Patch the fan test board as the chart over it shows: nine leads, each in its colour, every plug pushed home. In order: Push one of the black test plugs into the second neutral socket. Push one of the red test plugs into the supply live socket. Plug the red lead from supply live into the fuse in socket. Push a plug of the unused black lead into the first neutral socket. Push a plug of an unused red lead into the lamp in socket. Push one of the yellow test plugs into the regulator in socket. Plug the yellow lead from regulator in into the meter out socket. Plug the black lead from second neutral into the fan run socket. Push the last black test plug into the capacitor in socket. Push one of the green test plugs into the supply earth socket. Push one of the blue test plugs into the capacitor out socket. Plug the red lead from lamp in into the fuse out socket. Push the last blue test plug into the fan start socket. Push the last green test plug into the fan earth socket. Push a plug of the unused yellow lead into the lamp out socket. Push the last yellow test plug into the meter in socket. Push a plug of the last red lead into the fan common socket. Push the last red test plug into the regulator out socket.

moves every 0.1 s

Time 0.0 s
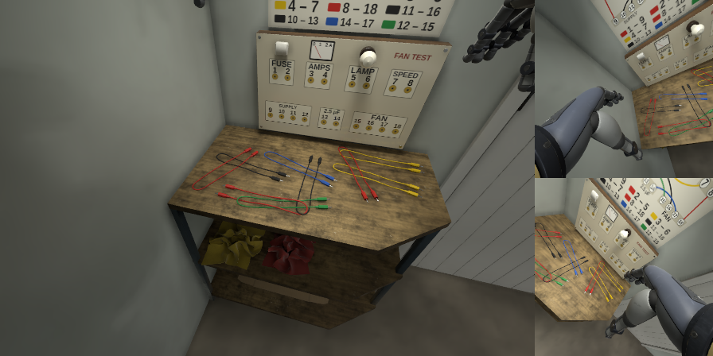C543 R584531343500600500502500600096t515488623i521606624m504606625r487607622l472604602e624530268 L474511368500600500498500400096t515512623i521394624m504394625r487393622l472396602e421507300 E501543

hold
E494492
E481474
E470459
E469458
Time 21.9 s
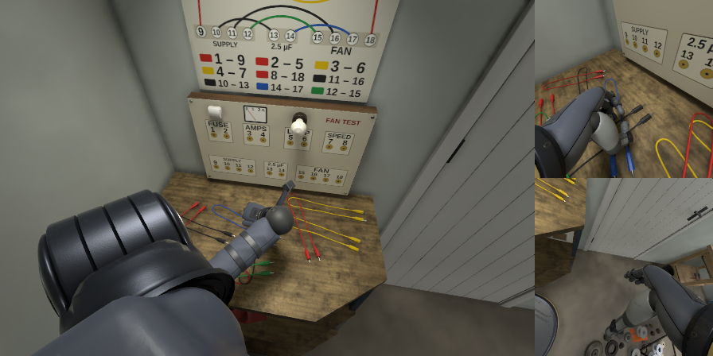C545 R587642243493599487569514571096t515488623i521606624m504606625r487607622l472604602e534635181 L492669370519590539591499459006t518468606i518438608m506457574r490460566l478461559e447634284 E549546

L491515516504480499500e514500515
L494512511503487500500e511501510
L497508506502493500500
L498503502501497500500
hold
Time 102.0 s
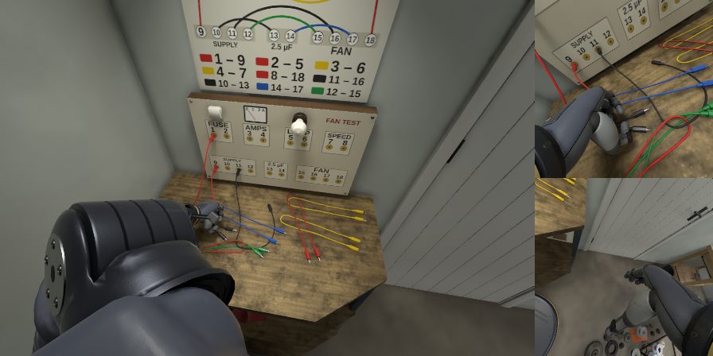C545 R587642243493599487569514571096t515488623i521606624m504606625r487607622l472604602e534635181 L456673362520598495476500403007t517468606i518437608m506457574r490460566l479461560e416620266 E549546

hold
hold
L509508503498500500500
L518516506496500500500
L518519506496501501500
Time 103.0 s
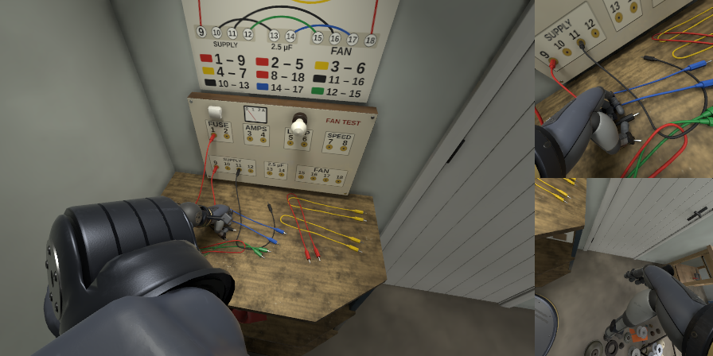C545 R587642243493599487569514571096t515488623i521606624m504606625r487607622l472604602e534635181 L463682365519598490475495403006t517468606i518437608m506457574r490460566l479461560e421624272 E549546

L501502505
L502502507t501500500
L502502508
L501501508
L500501504503500499500
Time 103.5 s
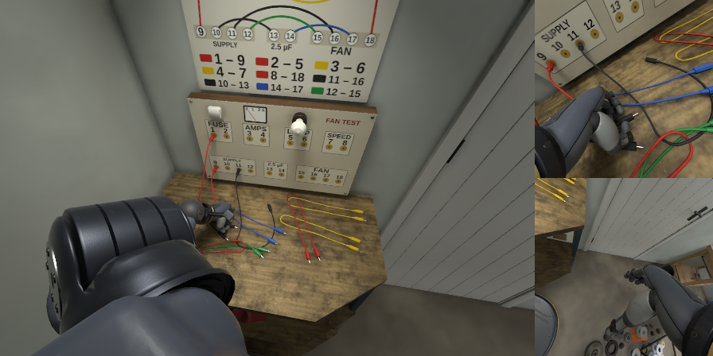C545 R587642243493599487569514571096t515488623i521606624m504606625r487607622l472604602e534635181 L464682368519598490475495403006t518468606i518437608m506457574r490460566l479461560e422624275 E549546

L499502499505500498500t499500501
L498503497504499499500
L499503499t499500500
hold
L500502500
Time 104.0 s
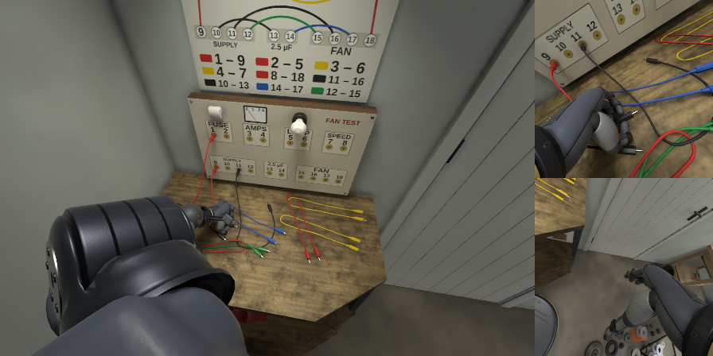C545 R587642243493599487569514571096t515488623i521606624m504606625r487607622l472604602e534635181 L464683368520598495476500403006t517468606i518437608m506457574r490460566l479461560e423625272 E549546

hold
hold
Lt500496500i500504500
L500501500
Lt500496500i500505500
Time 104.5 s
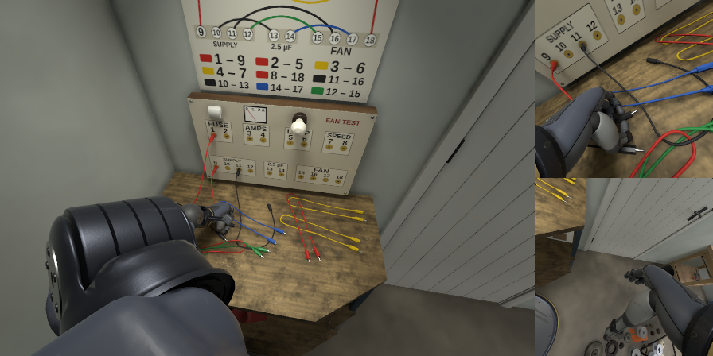C545 R587642243493599487569514571096t515488623i521606624m504606625r487607622l472604602e534635181 L464683368520598495476500403003t517466606i518439608m506457574r490460566l479461560e423625272 E549546

L500502500t500499500i501505500
Lt500500499i500502499
Lt501496498i501506497m500500498r500500497l500499498
Lt501492496i502509495m500500497l501500497
L500499499m500500497r500500497
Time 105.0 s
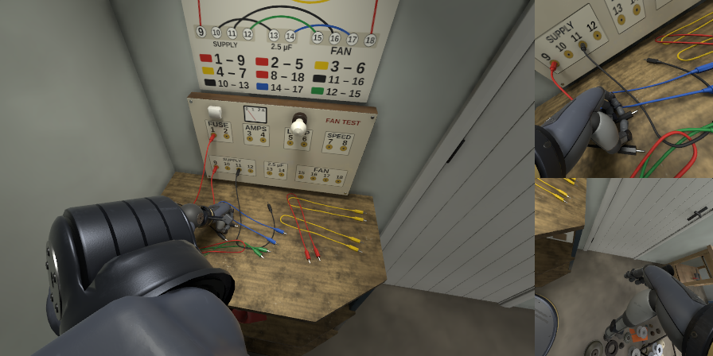C545 R587642243493599487569514571096t515488623i521606624m504606625r487607622l472604602e534635181 L464683368520598495476500403001t518465606i518441607m506457572r490460564l479461558e423625272 E549546

L500487498m500500497r500500497l501500497
L500473499m500500497r500500497e497498497
L500465500t501492496m500500497r500500497l500500498
L500464500499499500500m500500497r500500497l500500498
L499466502498497500500
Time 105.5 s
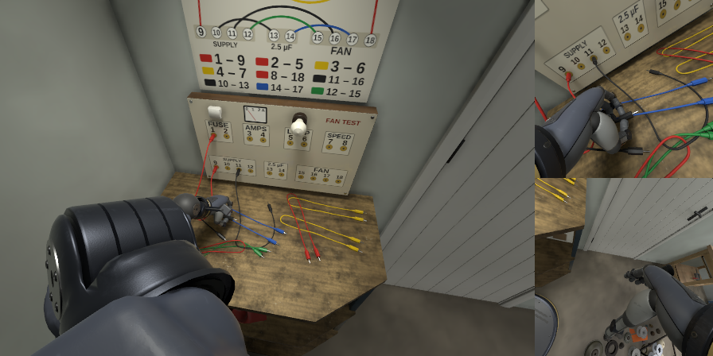C545 R587642243493599487569514571096t515488623i521606624m504606625r487607622l472604602e534635181 L464670368520598495477500403000t517464606i519442607m506457568r490460560l479461554e421623272 E549546

L499469503497495499500m500500497r500499497l500499498
L498473504495492499500
L497477506493488498500m500500497l500499498
L497481508490484498500
L496485510488481497500m500499498r500499499l500499499
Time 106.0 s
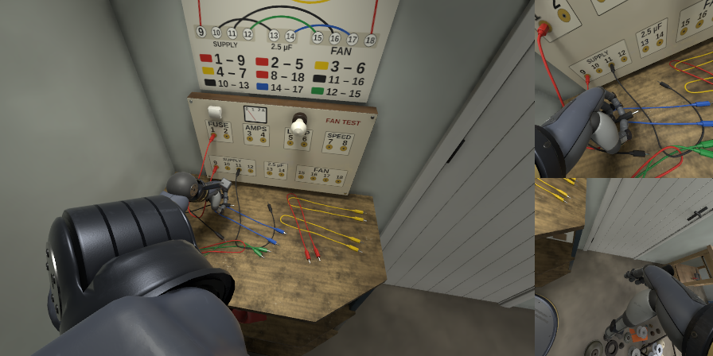C545 R587642243493599487569514571096t515488623i521606624m504606625r487607622l472604602e534635181 L463657370524596488495489401000t517464606i519442607m506457564r490459557l479460552e422624278 E549546

L497490512487478496500
L496494513486476495500
L496496514486476494500m500499500r499499499l500499500
L497497515487475493500
L498498516487475492500
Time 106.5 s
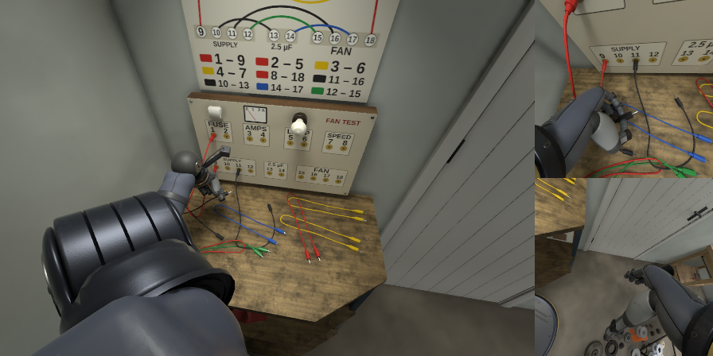C545 R587642243493599487569514571096t515488623i521606624m504606625r487607622l472604602e534635181 L461653377542589479534464413001t517464606i519442607m506455563r490458556l478458551e431627291 E549546

L499499516488475490500
L499500516489475489500
L498500515490475489500
L499499515491476488500
L499499515492475487500
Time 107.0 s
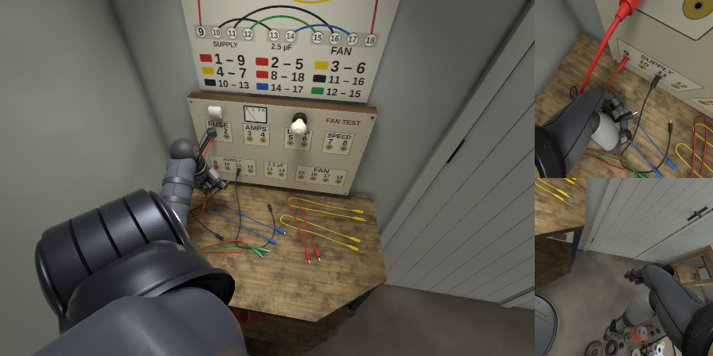C545 R587642243493599487569514571096t515488623i521606624m504606625r487607622l472604602e534635181 L462652385567573488557439445001t517464606i519442607m506455563r490458556l478458551e441629301 E549546

L499500516493475487500
L499500516494475487500
L499501515496477487500
L500503514497478487500
L500506513498481489500
